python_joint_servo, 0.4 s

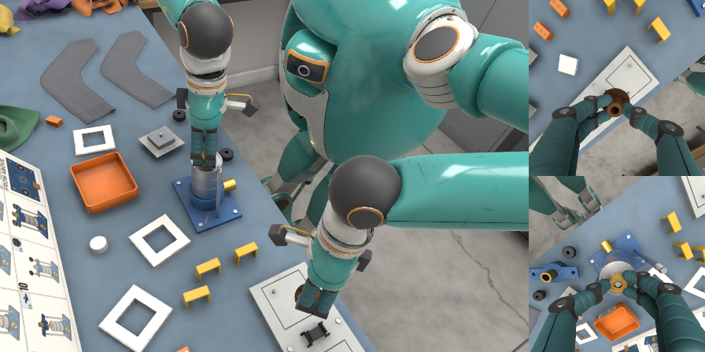R joints 115 23 -81 93 99 -83 31, 387 99 142, -1 0 -100, 46 89 -1, 14, tips 0 -16 145, 12 15 146, -12 15 145. L joints 63 111 -56 128 -80 71 -98, 335 398 122, 0 0 -100, -70 -71 0, 11, tips 0 14 144, 12 -14 146, -12 -14 146. Torso joints 449. Base. Camera 560 542 629, -38 -55 -75, -88 45 12
right.servo_j([1.999, 0.403, -1.420, 1.622, 1.727, -1.441, 0.537])
right.gripper.move(0.014)
right.move_thumb(0.000, -0.016, 0.145)
right.move_index(0.012, 0.015, 0.146)
right.move_middle(-0.012, 0.015, 0.145)
left.servo_j([1.092, 1.934, -0.979, 2.234, -1.399, 1.241, -1.706])
left.gripper.move(0.011)
left.move_thumb(0.000, 0.014, 0.144)
left.move_index(0.012, -0.014, 0.146)
left.move_middle(-0.012, -0.014, 0.146)
torso.move(0.449)
base.move(0.000, 0.000, 0.000)

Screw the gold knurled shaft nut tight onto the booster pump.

right.servo_j([2.038, 0.408, -1.462, 1.625, 1.759, -1.399, 1.438])
right.gripper.move(0.000)
right.move_thumb(0.000, 0.002, 0.137)
right.move_index(0.012, 0.000, 0.141)
right.move_middle(-0.012, 0.004, 0.141)
left.servo_j([1.093, 1.936, -0.977, 2.233, -1.397, 1.241, -1.707])
left.gripper.move(0.000)
left.move_thumb(0.000, -0.004, 0.135)
left.move_index(0.012, 0.003, 0.138)
left.move_middle(-0.012, 0.002, 0.139)
